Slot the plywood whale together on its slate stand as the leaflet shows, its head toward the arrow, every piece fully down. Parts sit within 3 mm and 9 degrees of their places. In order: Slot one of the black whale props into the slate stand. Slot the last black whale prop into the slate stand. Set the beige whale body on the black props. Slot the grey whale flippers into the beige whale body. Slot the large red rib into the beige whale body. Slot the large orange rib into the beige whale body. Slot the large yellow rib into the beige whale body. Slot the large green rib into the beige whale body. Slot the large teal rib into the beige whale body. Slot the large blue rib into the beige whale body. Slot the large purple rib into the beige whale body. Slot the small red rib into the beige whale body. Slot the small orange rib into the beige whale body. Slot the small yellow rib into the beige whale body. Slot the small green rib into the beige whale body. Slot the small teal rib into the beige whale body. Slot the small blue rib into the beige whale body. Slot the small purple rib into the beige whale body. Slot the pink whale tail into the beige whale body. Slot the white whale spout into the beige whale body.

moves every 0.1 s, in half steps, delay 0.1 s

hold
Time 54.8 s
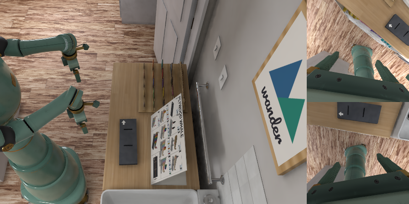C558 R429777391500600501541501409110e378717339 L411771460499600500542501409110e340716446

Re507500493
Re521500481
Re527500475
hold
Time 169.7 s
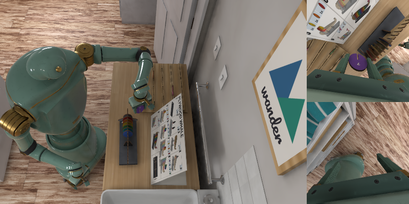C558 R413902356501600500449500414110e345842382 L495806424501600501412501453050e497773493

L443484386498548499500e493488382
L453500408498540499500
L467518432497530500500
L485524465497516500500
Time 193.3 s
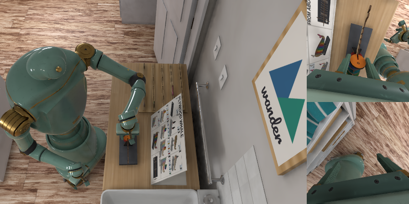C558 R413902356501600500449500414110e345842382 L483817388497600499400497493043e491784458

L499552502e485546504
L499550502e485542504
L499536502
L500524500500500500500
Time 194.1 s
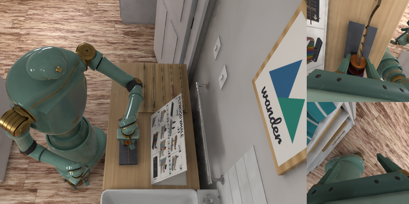C558 R413902356501600500449500414110e345842382 L483831388497600499400497493043e487796459

L500500500500500500510
hold
L500498500
L499486502
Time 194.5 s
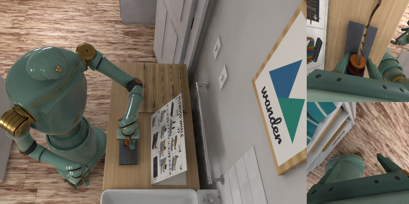C558 R413902356501600500449500414110e345842382 L483831388497600499400497493053e487796459

L499464502
L502438504500498500500
L503416510502494501500
L508422537502482501497e528436530
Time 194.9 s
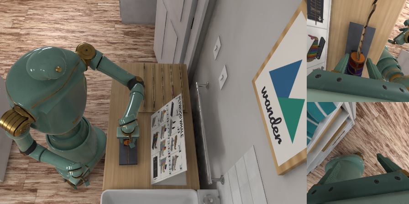C558 R413902356501600500449500414110e345842382 L483822389497600499400497492053e491785459

L515448576500464500507e532456576
L522478611500448500500e529472611
L525496623503440500500e520478627
L526502626503438500500e508484631
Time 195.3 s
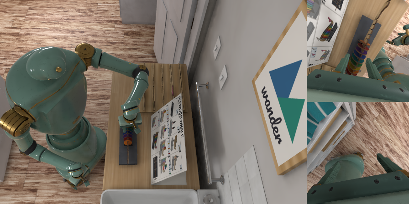C558 R413902356501600500449500414110e345842382 L487813406498600497407497464050e497778479

L526504629503438500500e497484635
L526504629502438501500e484484633
L526506629502436501500e470484633
L525504628503436500500e459482628
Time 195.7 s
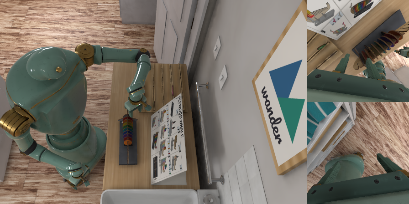C558 R413902356501600500449500414110e345842382 L492814429500600497427498431050e496776500

L523504627504438501500
L525506628504438501500
L528506630503438500500
L524520622503442500500
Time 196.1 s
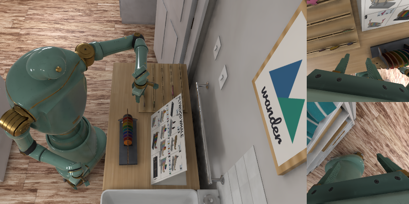C558 R413902356501600500449500414110e345842382 L497815455501600498465499406050e485772526

L520542607503448500500
L515562579503462500500
L508568540502480501500
L501556513
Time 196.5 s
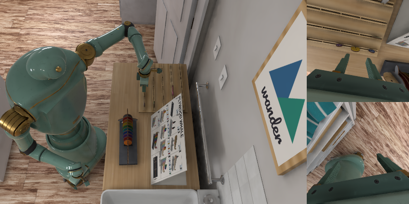C558 R413902356501600500449500414110e345842382 L502823477501600500501500400050e471769543

L499536502
L498518499
L500506500
hold
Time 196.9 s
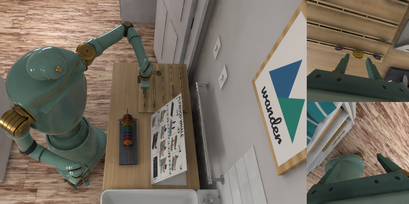C558 R413902356501600500449500414110e345842382 L502832479501600500504500400050e471770544

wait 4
L498498499
hold
hold
hold
L498518499
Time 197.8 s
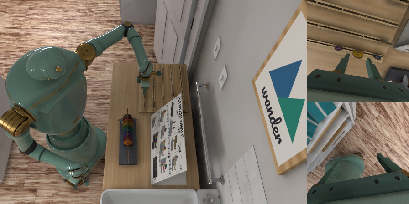C558 R413902356501600500449500414110e345842382 L502832479501600500504500400050e471770544

L498536499
L498546499
L500544500
L498532499
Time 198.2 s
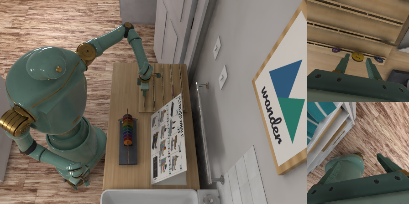C558 R413902356501600500449500414110e345842382 L502839478500600500504500400050e472772543

L497518500
hold
L499500502498500499492
hold
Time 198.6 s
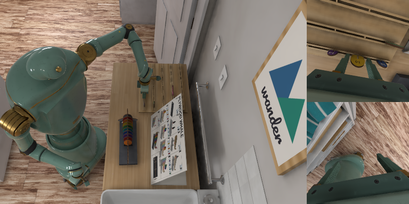C558 R413902356501600500449500414110e345842382 L502843478501600500504500400050e472773543

L500500500500500500492
hold
L500500500500500500492
hold
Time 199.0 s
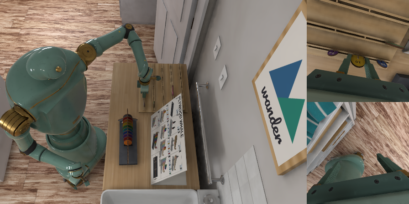C558 R413902356501600500449500414110e345842382 L502843478501600500504500400039e472773543

L500496500
L500476500
L500450500
L500424500
L500408500
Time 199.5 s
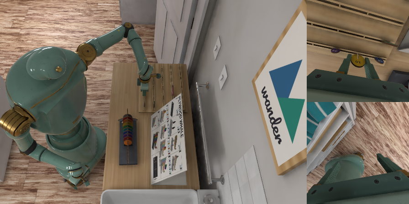C558 R413902356501600500449500414110e345842382 L502836478501600499504499400039e471771543

L500400497
L498402489502504501500
L492420460502520501500
L487440425502536501500
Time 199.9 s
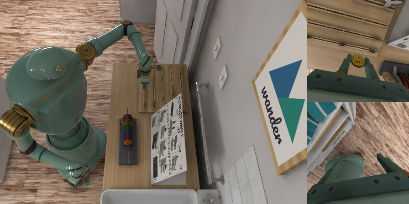C558 R413902356501600500449500414110e345842382 L501814475501600499498499400039e473768542

L481468396502548501500
L477486381500554500500
L475494377500558500500
L474494374500560500500
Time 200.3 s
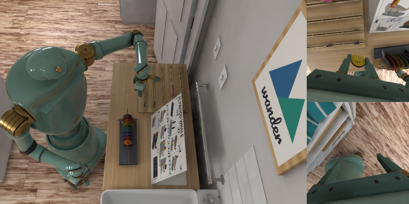C558 R413902356501600500449500414110e345842382 L497810455501600500467500406039e485771527

L472492373497560500500
L474492374497558500500
L474494374498558499500
L475494372498558499500
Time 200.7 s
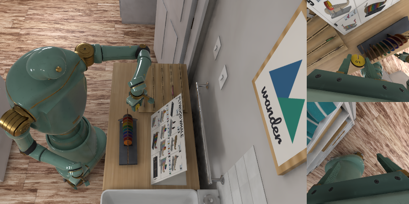C558 R413902356501600500449500414110e345842382 L491808425501600500426501432039e497773494

L475494372498558499500e502518369
L476494375497558500500e491508374
L475496377497558500500
L477496381498556499500
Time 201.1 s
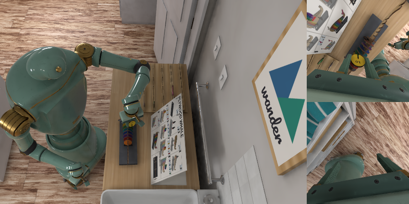C558 R413902356501600500449500414110e345842382 L486807399500600501405500469039e495774467

L481512406497544498500
L486526436496530499500e476522444
L495528469497514500500e487520476
L500522490498504499500e496516495
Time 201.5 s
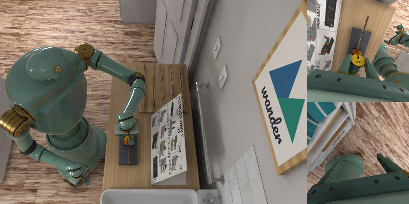C558 R413902356501600500449500414110e345842382 L482811384501600500400501492039e490777453

hold
hold
hold
hold
hold
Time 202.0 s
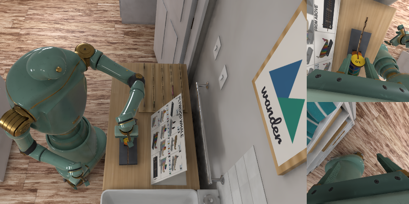C558 R413902356501600500449500414110e345842382 L483812384501600500400501492039e490778453

L499512502499500502500
L499524502
L500530503
L502530501
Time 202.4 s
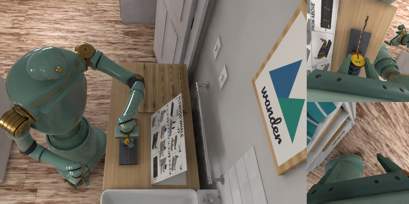C558 R413902356501600500449500414110e345842382 L483816384500600499400500492039e490780453

L500538500
L498546499
L497548500e486544502
L499544502
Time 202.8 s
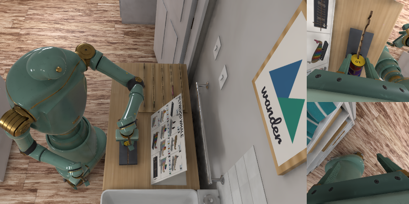C558 R413902356501600500449500414110e345842382 L483825384500600499400500492039e488789454

L499534502
L500520500
L500510500
L497502500499500502500
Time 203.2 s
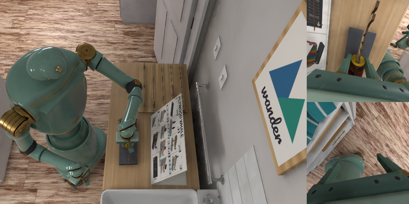C558 R413902356501600500449500414110e345842382 L483831384500600499400500492039e486793455

hold
L500498500
L500498500500500500514
L500498500500500500510
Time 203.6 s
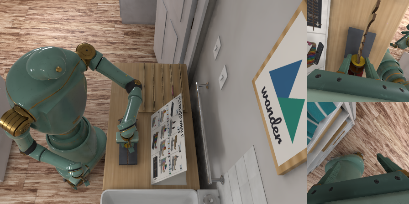C558 R413902356501600500449500414110e345842382 L483831384500600499400500492040e486793455

hold
hold
L499496502
L499474502
L500450503
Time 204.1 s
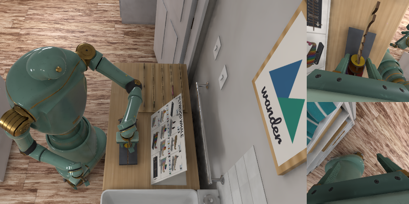C558 R413902356501600500449500414110e345842382 L483831384500600499400500492049e486793455

L506424509501494498500
L511416525503484500497
L529438562502464501507e533446558
L544474597500444503500e534472598
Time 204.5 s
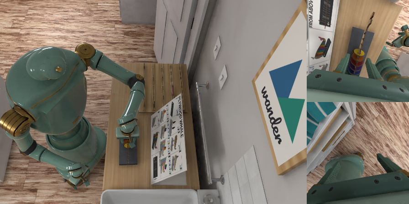C558 R413902356501600500449500414110e345842382 L484817386501600499401501487046e491781456

L555496620500432500500e529484621
L556504625502428501500e519486629
L555506623502430501500e507486625
L555506623502428501500e497486625
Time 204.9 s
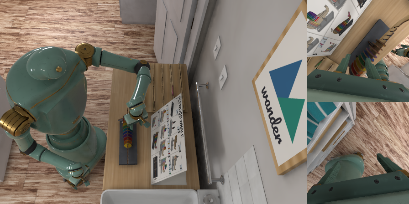C558 R413902356501600500449500414110e345842382 L496814411501600499420500440046e497776486

L555506623502428501500e487488618
L556506625502428501500e478488614
L557506624503428500500e471488607
L554512621503430500500
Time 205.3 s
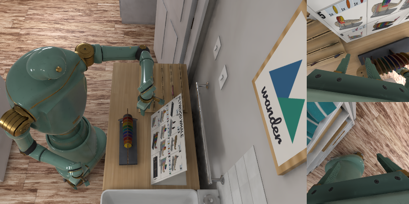C558 R413902356501600500449500414110e345842382 L507815433501600498454499411046e495774504

L549534608502438501500
L542558593502448501500
L524570556501468498500
L508568523501486498500
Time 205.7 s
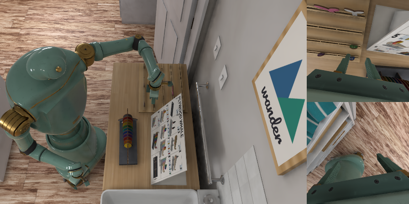C558 R413902356501600500449500414110e345842382 L518824458500600500501500400046e487775524

L500550503
L498528499
L498512499
hold
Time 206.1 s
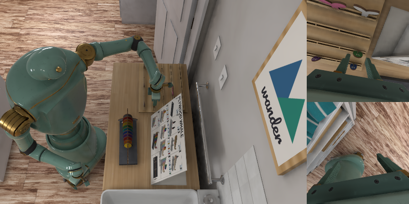C558 R413902356501600500449500414110e345842382 L518833459501600500504500400046e486778524

hold
hold
L500508500500500483500
L502518501502500470500
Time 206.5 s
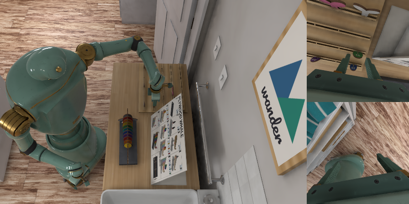C558 R413902356501600500449500414110e345842382 L519833459502600500504500400046e486778524

L500534500501502474500
L500546500
L500540500500500497500
L499524502
